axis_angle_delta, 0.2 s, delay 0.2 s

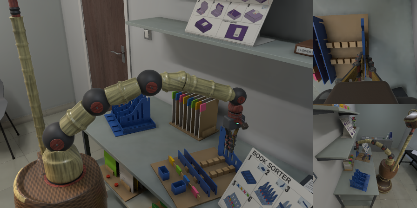R 804 -200 116, 0 0 -100, 100 -7 0, 3. Base. Camera -27 -1064 917, 40 81 -44, 90 -44 -1

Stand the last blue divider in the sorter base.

position: -0.4 0.6 5.7; rotation: 0.05 0.08 -1.00 1.0; gripper: 0.0
base: 0.0 0.0 0.0
